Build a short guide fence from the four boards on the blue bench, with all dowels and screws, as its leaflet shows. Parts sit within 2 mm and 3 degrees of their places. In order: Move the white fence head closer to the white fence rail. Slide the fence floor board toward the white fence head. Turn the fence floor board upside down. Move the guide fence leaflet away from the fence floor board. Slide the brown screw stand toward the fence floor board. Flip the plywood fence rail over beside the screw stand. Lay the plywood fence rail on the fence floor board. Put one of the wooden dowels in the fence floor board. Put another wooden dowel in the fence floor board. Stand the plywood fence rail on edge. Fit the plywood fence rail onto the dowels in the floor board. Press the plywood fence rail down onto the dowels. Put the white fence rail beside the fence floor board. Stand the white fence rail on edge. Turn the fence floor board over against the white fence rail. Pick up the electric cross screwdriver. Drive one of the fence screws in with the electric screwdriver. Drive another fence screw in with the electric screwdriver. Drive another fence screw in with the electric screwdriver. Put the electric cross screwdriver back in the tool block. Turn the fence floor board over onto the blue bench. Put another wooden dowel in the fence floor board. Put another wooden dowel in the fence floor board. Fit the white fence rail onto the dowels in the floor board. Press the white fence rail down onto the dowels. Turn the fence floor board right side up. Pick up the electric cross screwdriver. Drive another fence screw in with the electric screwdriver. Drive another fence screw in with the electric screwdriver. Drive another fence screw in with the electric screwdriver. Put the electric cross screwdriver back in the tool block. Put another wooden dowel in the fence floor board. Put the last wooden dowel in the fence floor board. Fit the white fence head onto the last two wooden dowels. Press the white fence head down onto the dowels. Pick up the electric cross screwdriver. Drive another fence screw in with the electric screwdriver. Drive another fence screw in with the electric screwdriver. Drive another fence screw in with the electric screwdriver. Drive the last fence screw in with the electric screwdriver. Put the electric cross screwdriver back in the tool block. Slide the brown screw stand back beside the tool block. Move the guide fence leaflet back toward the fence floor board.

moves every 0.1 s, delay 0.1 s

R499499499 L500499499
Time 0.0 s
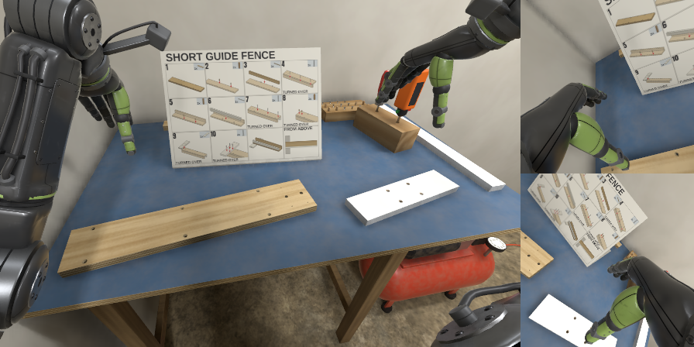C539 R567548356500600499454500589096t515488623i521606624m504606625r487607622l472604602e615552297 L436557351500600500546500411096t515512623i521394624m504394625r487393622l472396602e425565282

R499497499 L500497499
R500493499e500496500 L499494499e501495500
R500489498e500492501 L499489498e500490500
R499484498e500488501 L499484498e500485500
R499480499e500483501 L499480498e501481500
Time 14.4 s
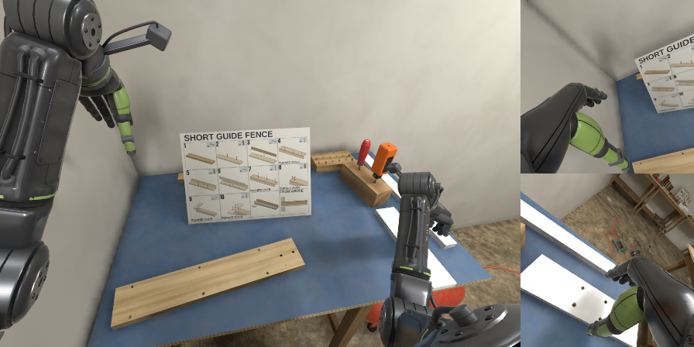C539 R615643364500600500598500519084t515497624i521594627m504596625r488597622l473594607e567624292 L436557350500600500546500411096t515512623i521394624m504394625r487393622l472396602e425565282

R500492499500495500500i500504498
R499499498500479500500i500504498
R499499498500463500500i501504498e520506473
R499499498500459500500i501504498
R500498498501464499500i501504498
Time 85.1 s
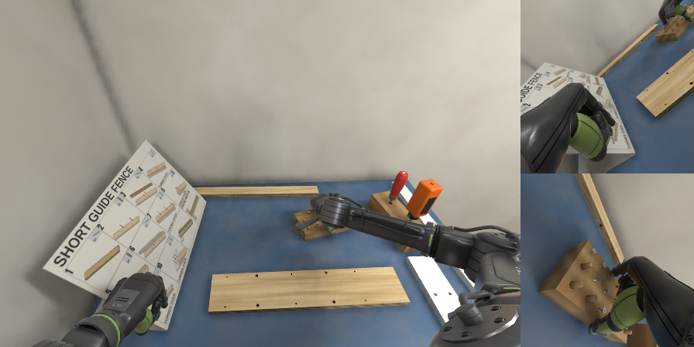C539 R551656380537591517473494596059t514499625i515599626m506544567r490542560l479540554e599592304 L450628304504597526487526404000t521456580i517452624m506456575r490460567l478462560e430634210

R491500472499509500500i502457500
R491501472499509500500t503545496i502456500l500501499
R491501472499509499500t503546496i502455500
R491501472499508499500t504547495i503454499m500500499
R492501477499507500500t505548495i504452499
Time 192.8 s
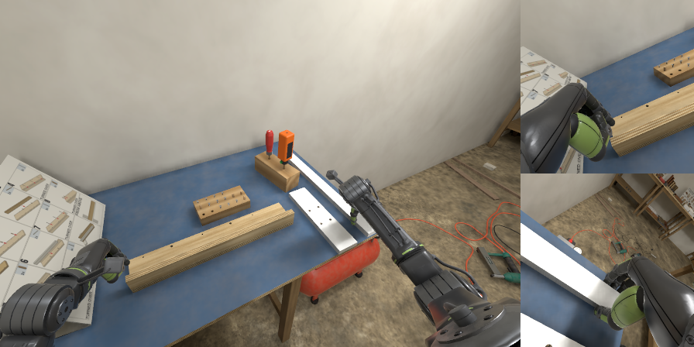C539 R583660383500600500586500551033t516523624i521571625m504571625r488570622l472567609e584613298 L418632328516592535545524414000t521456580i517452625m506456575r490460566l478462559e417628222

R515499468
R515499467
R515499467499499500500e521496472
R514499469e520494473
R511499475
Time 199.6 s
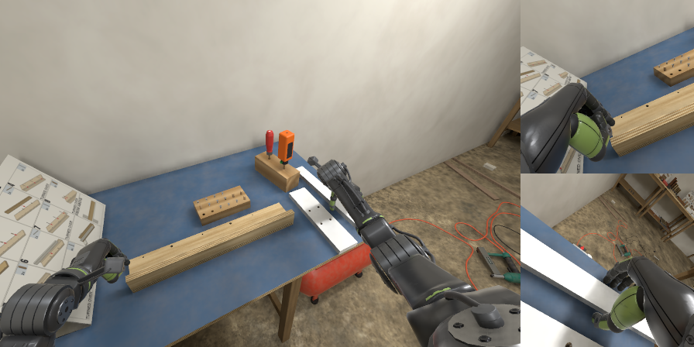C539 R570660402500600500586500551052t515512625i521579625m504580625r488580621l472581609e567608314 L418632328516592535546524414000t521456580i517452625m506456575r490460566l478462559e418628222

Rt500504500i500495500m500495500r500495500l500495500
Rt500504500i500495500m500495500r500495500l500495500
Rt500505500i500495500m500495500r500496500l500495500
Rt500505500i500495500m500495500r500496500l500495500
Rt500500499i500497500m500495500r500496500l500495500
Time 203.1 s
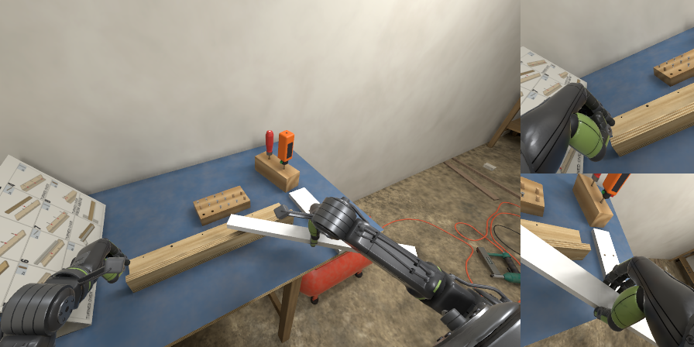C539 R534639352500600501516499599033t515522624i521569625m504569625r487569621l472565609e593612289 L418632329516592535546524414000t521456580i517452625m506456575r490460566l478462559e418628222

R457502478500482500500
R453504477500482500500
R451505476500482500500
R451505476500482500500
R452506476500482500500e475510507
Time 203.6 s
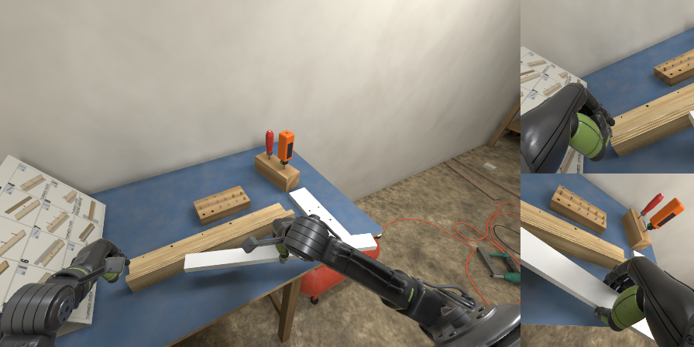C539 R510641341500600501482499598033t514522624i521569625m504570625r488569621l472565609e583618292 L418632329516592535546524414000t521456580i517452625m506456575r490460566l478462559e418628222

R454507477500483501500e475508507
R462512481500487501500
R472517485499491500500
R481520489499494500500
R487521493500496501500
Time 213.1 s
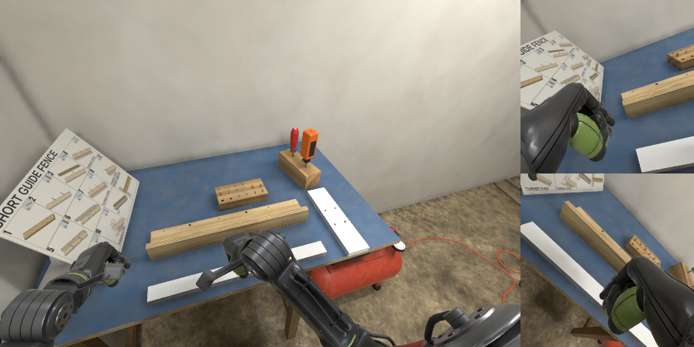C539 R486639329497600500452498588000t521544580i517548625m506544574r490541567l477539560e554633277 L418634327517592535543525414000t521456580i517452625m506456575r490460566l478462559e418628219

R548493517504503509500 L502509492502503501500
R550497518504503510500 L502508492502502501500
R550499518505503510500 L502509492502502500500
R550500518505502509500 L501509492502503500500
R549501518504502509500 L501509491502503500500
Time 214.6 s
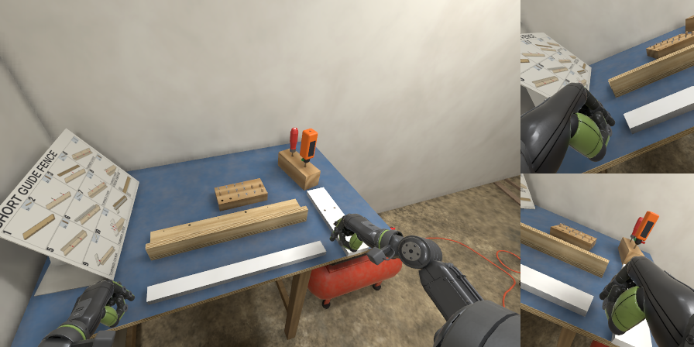C539 R553649357457588522472464589000t521544580i517548625m506544574r490540566l477539560e597617253 L420650316522588542529535411000t521456580i517452625m506456575r490460566l478462559e414627198

L499501498
hold
hold
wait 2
R499499500 L499499501
hold
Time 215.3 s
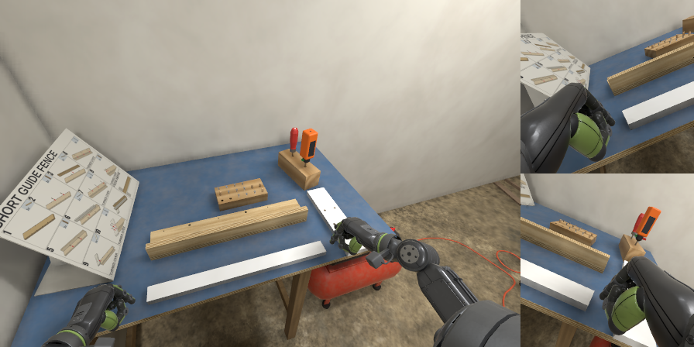C539 R553651357457588522472464589000t521544580i517548625m506544574r490540566l477539560e597617253 L420651315523588542528536411000t521456580i517452625m506456575r490460566l478462559e414627197

L500500500
hold
hold
R499507498500501500500 L502507501
R498515497e491507496 L505514504500501500500
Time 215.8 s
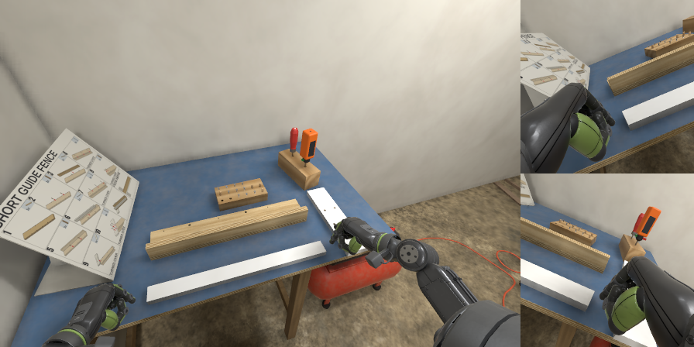C539 R553652357457588522472464589000t521544580i517548625m506544574r490540566l477539560e597618253 L420652315522588543528536411000t521456580i517452625m506456575r490460566l478462559e414627198

R497519497 L507517505
R496517498 L507515505500501500500
R495511497 L507509504500501500500
R494505497500501500500 L507503503
R492501497 L507500501
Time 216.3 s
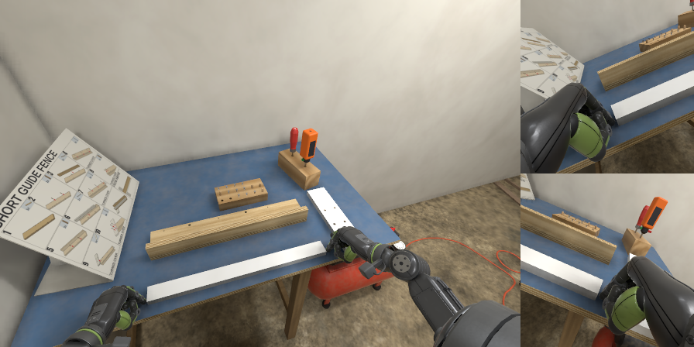C539 R552660355458588522473464589000t521544580i517548625m506544574r490540566l477539560e593620251 L424659318523588542526536410000t521456580i517452625m506456575r490460566l478462559e417628200

R492499497 L507499501
R493499497 L506499501
hold
hold
hold
R494496500492499499500 L504496502493501496500i500501500
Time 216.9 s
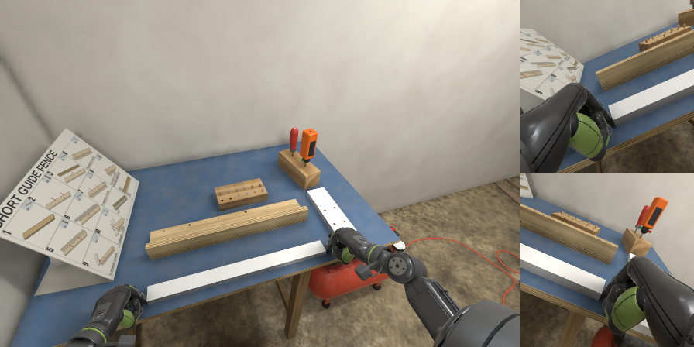C539 R550660355459588523474464590000t521544580i517549625m506544574r490540566l477539560e591621250 L425659318522588542526536410000t521456580i517451625m506456575r490460566l478462559e418629201

R494493502484499497500 L503493504485501494500
R494490505481499495500i500498499 L502490508482501494500i501503499
R494489506481499495500 L502489509482501494500
R494489507481500495500 L502490510482501493500
R494490507481500495500i500497499 L503491510481501493500
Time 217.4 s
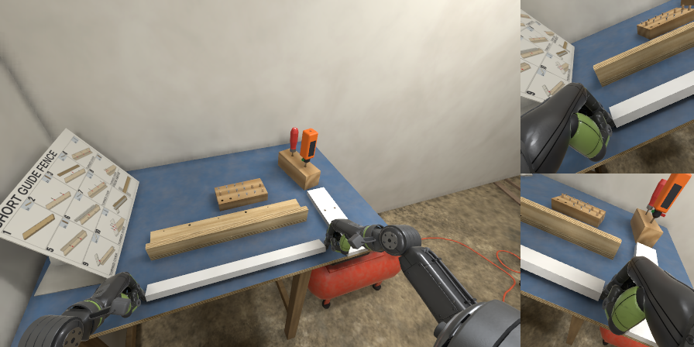C539 R550657357466594497471493595000t521544580i517548624m506544574r490540566l477539560e595619262 L424656320530594517528508404000t521456580i518454624m506456575r490460566l478462559e413627212

R493491508481500495500i501497499 L503491511481501494500
R493492508481500495500i501496499 L503491511482501494500
R493494508481500495500 L503494510482500493500i500499500
R493495506481500495500 L503496509482500494500
R494496505482500495500i500499500 L503496508482501494500i500498501
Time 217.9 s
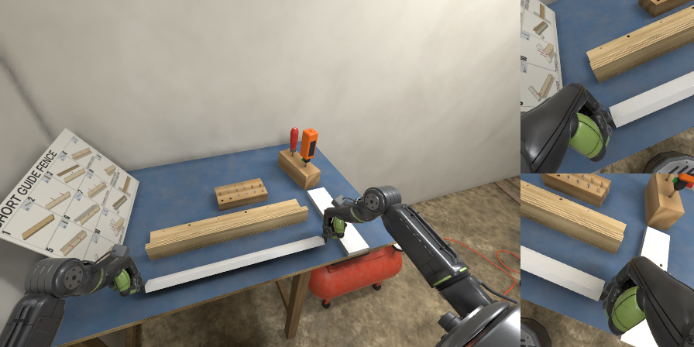C539 R548654361475590465473529592000t521544580i517547624m506544574r490540566l477539560e596612284 L423653324540590484528472408000t521456580i517454624m506456575r490460566l478462559e410620232

R494497505482500495500 L504497508482501494500
R494498505481500496500 L503498508482501494500
R494498505482500496500 L503498507483501494500
R494498504487500497500 L503498506487500495500
R494498503494500499500i500501500 L503498506
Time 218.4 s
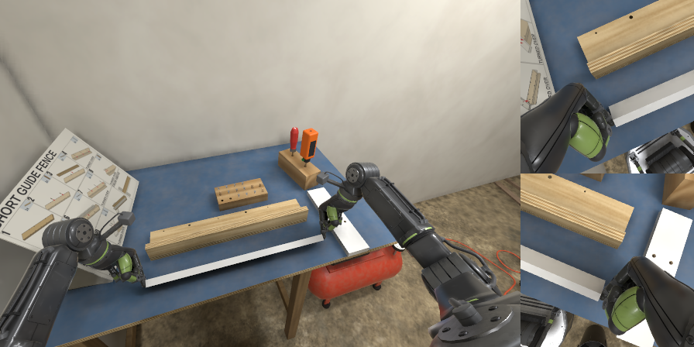C539 R547654364484576437477559577000t521544580i517547624m506544574r490540566l477539560e587607303 L423653327548576456523441423000t521456580i517452625m506456575r490460566l478462559e411610251

R495499500504500502500 L504499504505500501500
R495499498512500504500 L504499502513500503500
R495498497510500504500 L505499499510500502500
R496498498i500501500 L504498499
R500498500 L500499500
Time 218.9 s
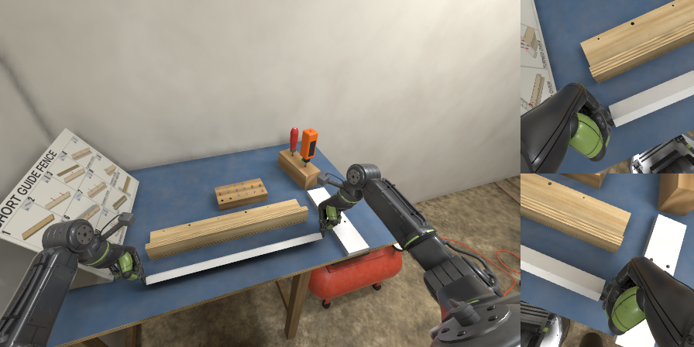C539 R547654365482581444476552582000t521544580i517547624m506544574r490540566l477539560e588607302 L422653329546581463525448418000t521456580i517451625m506456575r490460566l478462559e411610251

R505497501501499501500 L495497499502501499500i500501500
R509487501505500501500 L491488496506501500500
R510476499509500503500i500501500 L490476494510500502500
R508466497513500504500 L493467493513499504500
R506465496514500504500i500501500 L495466493514500504500
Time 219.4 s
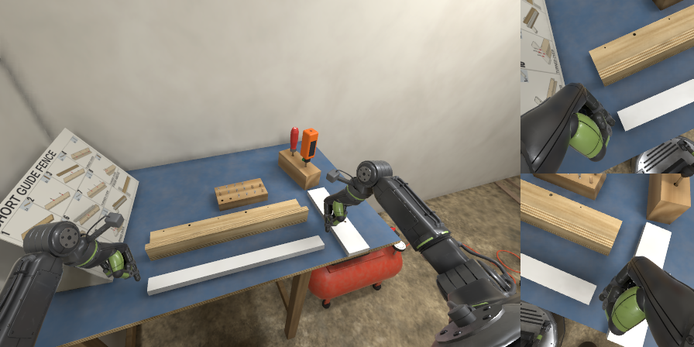C539 R551648366479585451474543586000t521544580i518545624m506544574r490540566l477539560e592606299 L419646328544585471526458413000t521456580i517452625m506456575r490460566l478462559e409611246

R503476497509500503500i500501500 L497477496509500502500
Ri499503501
hold
R500500500500500500500i499504501
Ri500502501 L500498498
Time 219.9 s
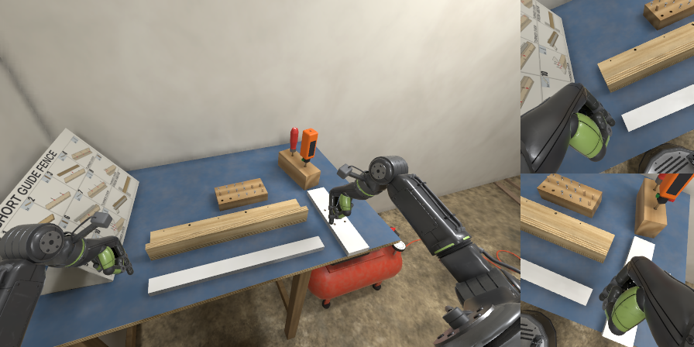C539 R552640366476589461473532591000t521544580i517546624m506544574r490540566l477539560e597605294 L418639327541589481527468409000t521456580i517452625m506456575r490460566l478462559e406613242

R500498498
R500498498501500500500 L500499497501500500500
R500501497505500502500 L500502497505500501500
R500503496509500504500 L500504496510500502500
R500505493513500505500 L500506494514500502500
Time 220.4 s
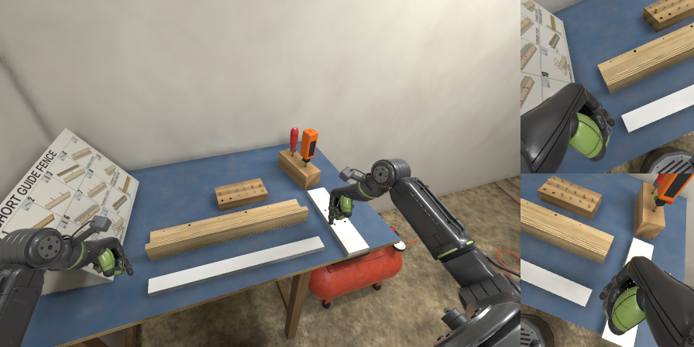C539 R552641366474590466472527592000t521544580i518548625m506544574r490540566l477539560e598605292 L418640327540590485527473408000t521456580i517452625m506456575r490460566l478462559e406614240

R501506491516499506500 L500508492517500502500
R501507491517499507500 L501509491518500503500
R501508492517500508500 L501509491518500503500
R501508492517500508500 L502509492519500503500
R501508492517500507500 L501509492519500503500
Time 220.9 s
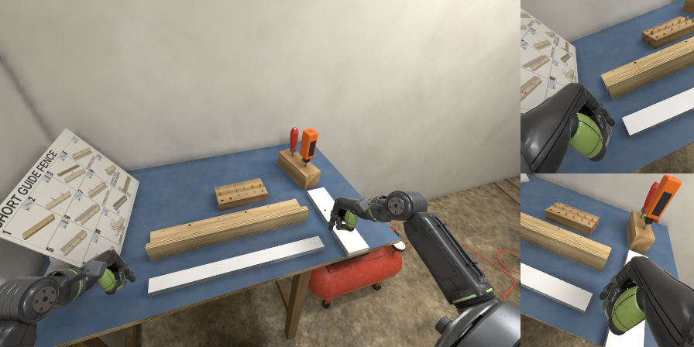C539 R552645364462592493471495595000t521544580i518548625m506544574r490540566l477539560e598614275 L419645325535593514527504404000t521456580i517452625m506456575r490460566l478462559e408622223

R502508492517500507500 L501509492518500503500
R502509492517500507500 L501510492518500503500
R502509492517500507500e480515471 L501510492519500503500
R501509493517500507500 L501509493518500502500
R501507494514500506500 L501508494515500502500
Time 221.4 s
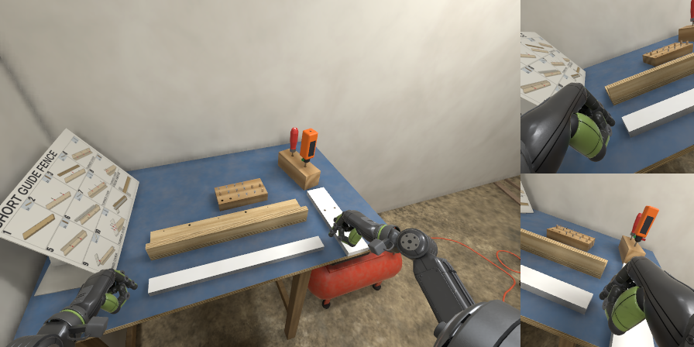C539 R553650361451584522474462589000t521544580i518548625m506544574r490540566l477539560e590623258 L419650323530584545525538411000t521456580i517452625m506456575r490460566l478462559e414627206

R501505496510500504500 L500506495511500502500
R500502498
L500500499502500500500
hold
L500500500
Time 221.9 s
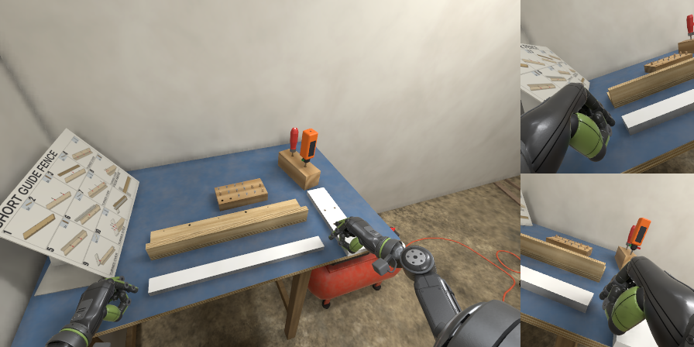C539 R554652360447579532476450583000t521544580i518548625m506544574r490540566l477539560e584626253 L420652322528578556524550417000t521456580i517452625m506456575r490460566l478462559e414627199

R499500499 L500501500
R498507499 L502507501
R497515499 L505513501
R496518498 L507515502
R496517498 L508515502500501500500
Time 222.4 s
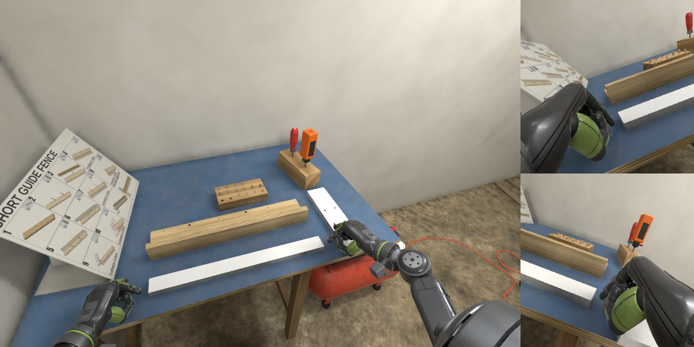C539 R553655360447579531476450583000t521544580i518548625m506544574r490540566l477539560e583627253 L421655322528578556524550417000t521456580i517452625m506456575r490460566l478462559e414627200

R495512498 L507510502
R493506498 L506503501
R492501497 L507499501
R492499497501500500500 L507499501
R493499497
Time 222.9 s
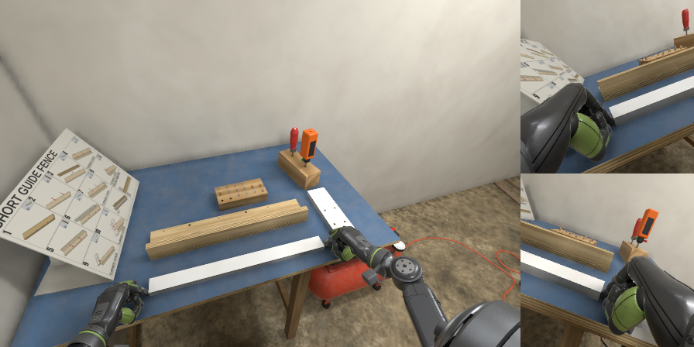C539 R550661359447579532476450583000t521544580i517548624m506544574r490540566l477539560e579628252 L424659323528579555523550417000t521456580i517452624m506456575r490460566l478462559e417629201

hold
hold
R495497498 L505498501
R496496498498499500500 L504496501499501498500i500501500
R495494499492499499500 L504493502493501497500
R495492500486499497500 L503491502486501495500
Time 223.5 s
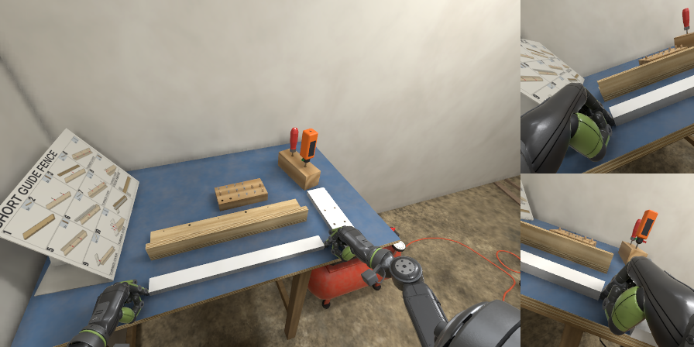C539 R550660359448579532476451584000t521544580i517548625m506544574r490540566l477539560e579628252 L424659323528579555523550416000t521456580i517452625m506456575r490460566l478462559e417629202

R495491500483499496500 L504490502483500494500
R495491499482499496500 L504490503483500495500
R495491499482499495500 L504491502483501495500i500498501
R495491499482499495500 L505491502483501494500
R495492500482500495500 L505492503482501494500
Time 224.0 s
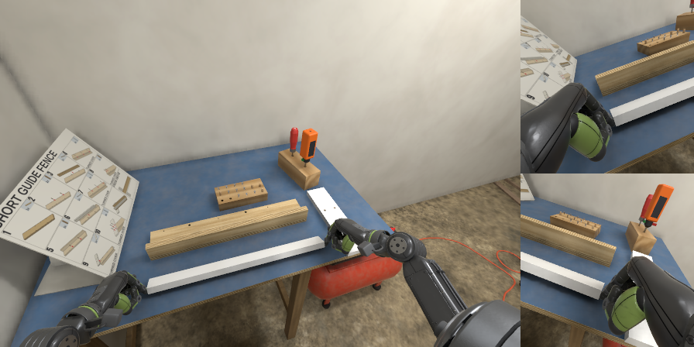C539 R550657359455589507473479594000t521544580i517548625m506544574r490540566l477539560e590623260 L424655323534589530527522406000t521456580i517453624m506456575r490460566l478462559e417629211

R495493500482500496500 L505493504482501494500
R494494502482500496500 L504494505482501494500
R494495503482500495500 L505495505483501494500
R494496503482500495500 L505496506483501494500i500502500
R494496503482500496500 L504497506483501494500
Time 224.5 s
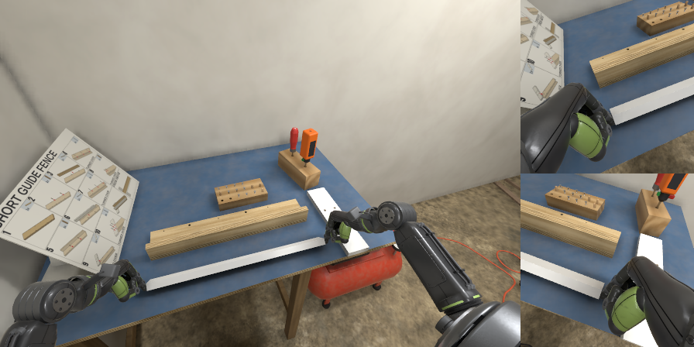C539 R550655360463590478473512595000t521544580i517549625m506544574r490540566l477539560e595616276 L424653324543590500527487405000t521456580i517451625m506456575r490460566l478462559e413624226

R494497503482500496500i500498499 L504497506482501494500
R494498503482500496500 L504498506482500494500
R495498504482500496500i500497499 L504498507483500494500i500501500
R495498504482500496500i500499500 L505499506483501494500
R495499503482500496500 L504499506483501494500e500474535
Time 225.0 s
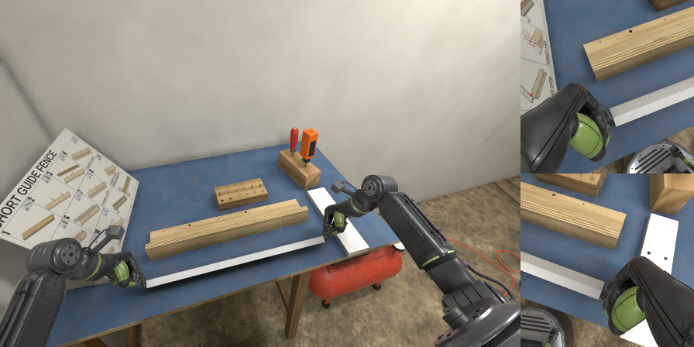C539 R549654362471581449476545586000t521544580i517549625m506544574r490540566l477539560e592610294 L423653326552581472525455414000t521456580i517453624m506456575r490460566l478462559e411616243

R494499503482500496500i501496499 L503500506483501495500i500499500e501471536
R494500504482500495500 L502500507483500495500
R494500504484500496500 L503500507484500495500i500500501
R495500503490500498500 L504500505490500497500
R495500501 L504501502i500501500
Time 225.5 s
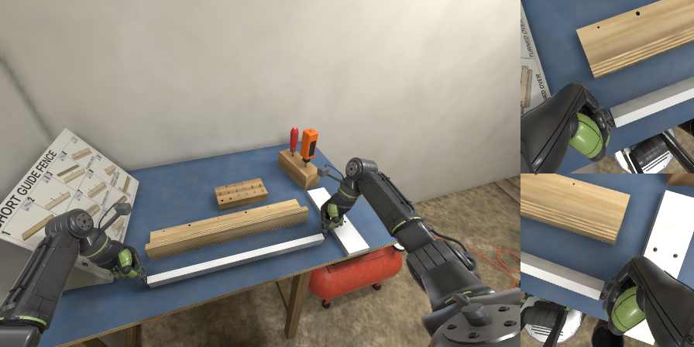C539 R548654364478563426481572567000t521544580i517548625m506544574r490540566l477539560e581604310 L423653329558563449519428433000t521456580i517454624m506456575r490460566l478462559e414601262

Li500498501
hold
hold
L504499500500500499500i499496501
R495499498
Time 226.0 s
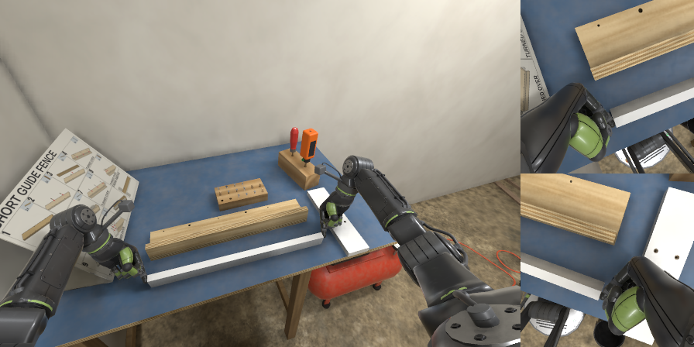C539 R548654365478561424482574565000t521544580i517548624m506544574r490540566l477539560e579603312 L423653329558561447519426436000t521456580i518455624m506456575r490460566l478462559e415598265

hold
R496499497
R499499498 L501499498i499495502
R502498499 L498499498
R504497500i500499500 L495499497i499495502
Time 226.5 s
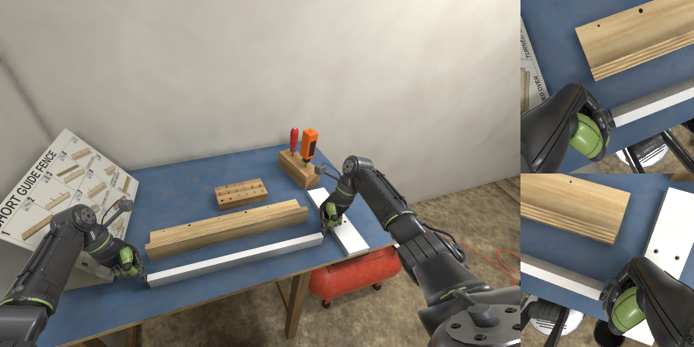C539 R548654365478561424481574565000t521544580i517547624m506544574r490540566l477539560e579603312 L423653329559561447519426436000t521456580i518454624m506456575r490460566l478462559e415597265

R507496500 L493496497501500500500
R507490500505500501500i499501500 L493490496506500501500i500501500
R506483499510500503500 L495483495511500503500
R504477496514500504500 L496478494513500504500
R504475496515500504500i500502501 L497475494514500503500
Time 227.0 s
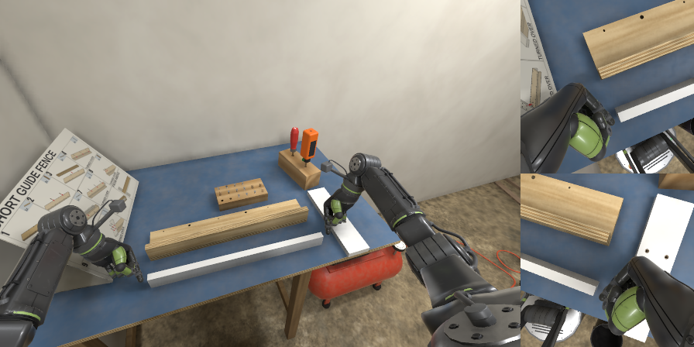C539 R551651366477566428480569570000t521544580i518545624m506544574r490540566l477539560e583603309 L420650328557566452520432430000t521456580i517451625m506456575r490460566l478462559e411602259

R503475496515500504500i500502501 L498475495515500503500
R503477497514500504500 L498477496514500503500
R502485498508500503500i500502501 L498486497509500502500
hold
L499499500
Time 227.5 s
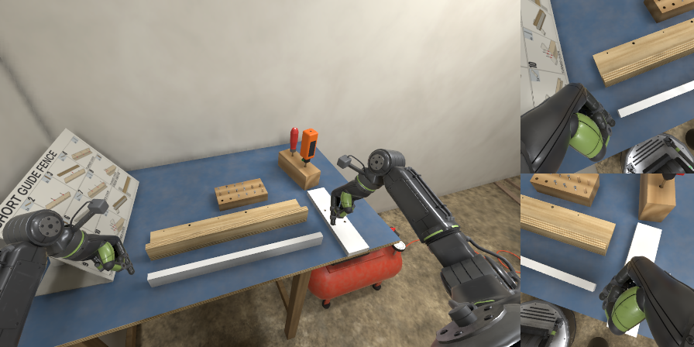C539 R553640366472580446476548584000t521544580i518547624m506544574r490540566l477539560e593604300 L418639328552580469524452416000t521456580i517453624m506456575r490460566l478462559e406609248

hold
hold
hold
R500498497 L500498497
R500498497 L500498497
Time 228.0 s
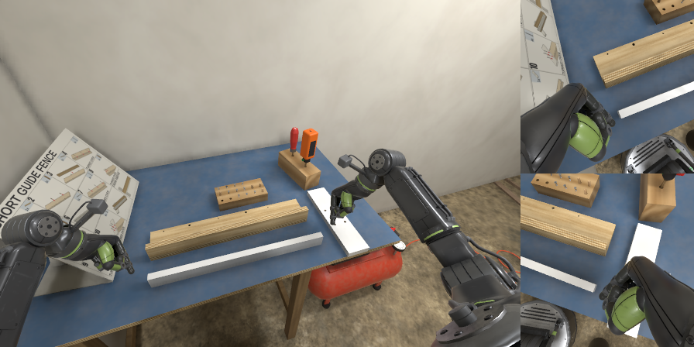C539 R553640366471579446476549584000t521544580i518547624m506544574r490540566l477539560e593604300 L418639328552580470524452416000t521456580i517453624m506456575r490460566l478462559e406609248

hold
hold
R497490506501500500500 L497493507501500500500
R494482515503500500500 L494487516503500501500
R491485525508499502500 L491489523509499502500
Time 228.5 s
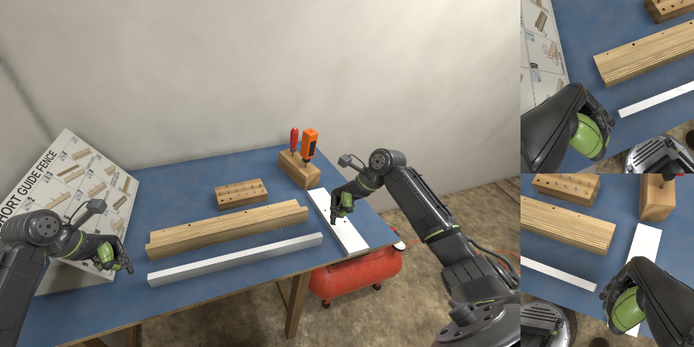C539 R552639367471579446476548584000t521544580i518547624m506544574r490540566l477539560e593603301 L418638329552580470524452415000t521456580i517453624m506456575r490460566l478462559e406608249

R489493530513499504500 L490495526514499504500
R488496531517499505500 L490498527516499505500
R489497531518500505500 L490498527517499505500
R489500530518500505500 L491501525517499505500
R490505528517500505500 L491507523516498504500
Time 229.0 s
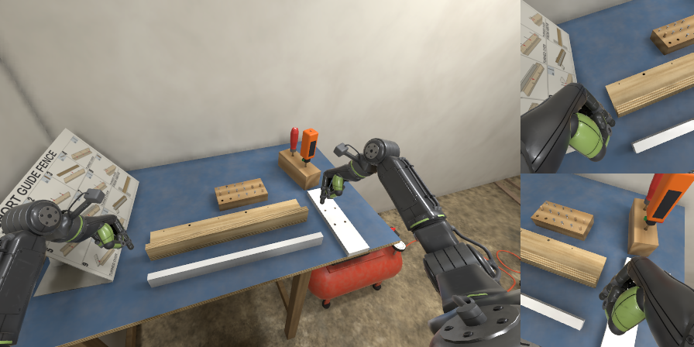C539 R547635384466587465472526592000t521544580i518547624m506544574r490540566l477539560e587603306 L413635344547588490527475407000t521456580i517453624m506456575r490460566l478462559e407606252

R491519524512500503500 L492521520511499503500
R493532520506500501500 L494533517506499502500
R495534513 L496533512
R497526507 L498526506501500500500
R499513501 L499513501
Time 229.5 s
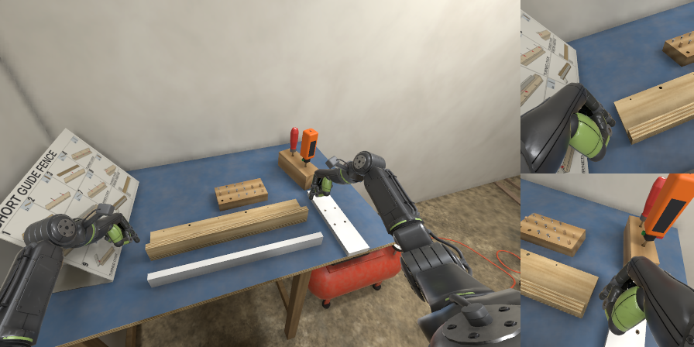C539 R542647396462590480470509595000t521544580i518547624m506544574r490540566l477539560e579607309 L409647355542590505529492405000t521456580i517453624m506456575r490460566l478462559e411607255

R499503498 L500504498
hold
hold
L499499499
hold
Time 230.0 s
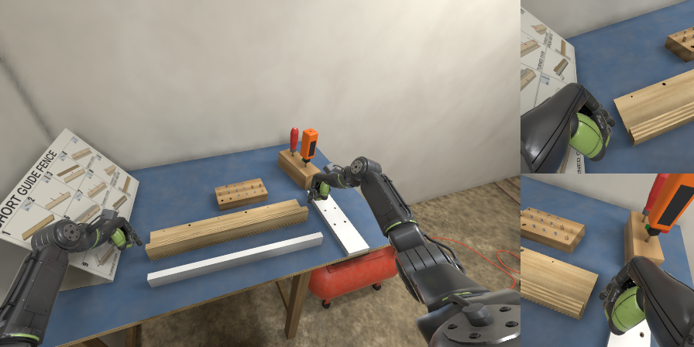C539 R542651397462590481471508595000t521544580i518547624m506544574r490540566l477539560e577608309 L409651356542590506529492405000t521456580i517453624m506456575r490460566l478462559e412607256

R500499499
R500499500
hold
R499498499
hold
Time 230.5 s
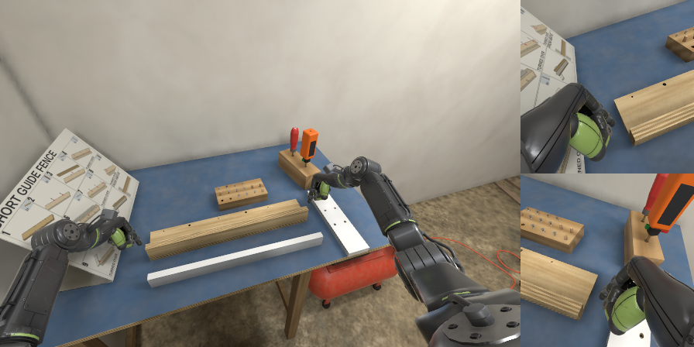C539 R542651398462590481471508595000t521544580i518547624m506544574r490540566l477539560e577607310 L408651356542590506529492405000t521456580i517453624m506456575r490460566l478462559e412606256

hold
R496507497 L503507500
R493516496500499500500 L505515501500499500500
R492521496 L507516501
R492517497 L507513501
R491510496 L508507502
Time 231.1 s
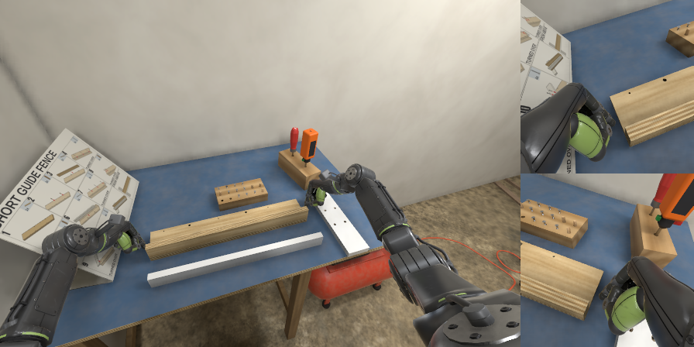C539 R539658397462590480470508595000t521544580i518547624m506544574r490540566l477539560e575609309 L411657357543590506530492405000t521456580i517453624m506456575r490460566l478462559e414607257

R490503496 L508501501
R491499496 L508498501
R490498495i499501500 L510498501
R489498495 L510498502
hold
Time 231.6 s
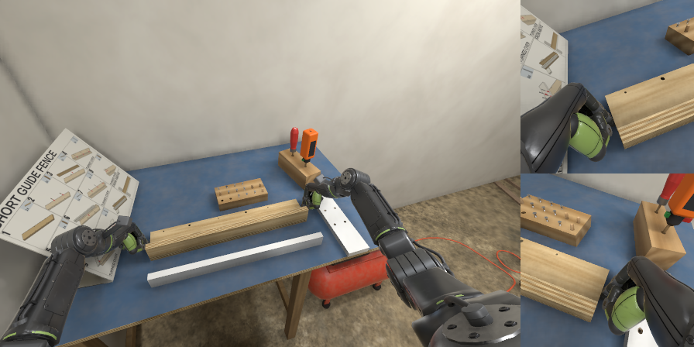C539 R537660396463591481471508595000t521544580i517548624m506544574r490540566l477539560e574611308 L412659358541591506531492405000t521456580i517453624m506456575r490460566l478462559e416608257

Ri500502501
Li500498501
L510497501
R490496497i500501500 L510495501i500497501
R491494498 L509493502
R490490500 L508490504
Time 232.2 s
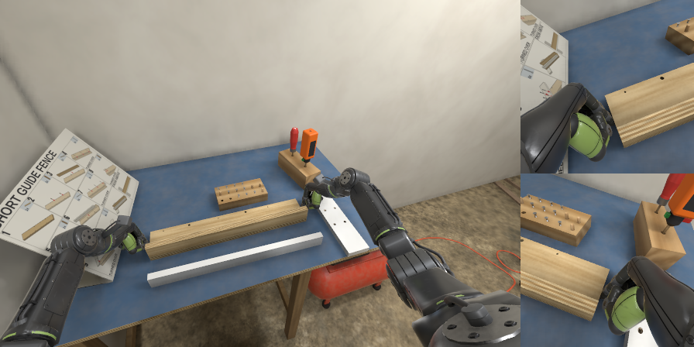C539 R537660396464591481471508595000t521544580i517550625m506544574r490540566l477539560e574611308 L412658357541591505531492405000t521456580i517450625m506456575r490460566l478462559e416608257

R490487501i500501500 L508487506
R490486502 L508485508
R490487504 L507485509
R489487505 L507486509
R489488504 L507488508i501503499
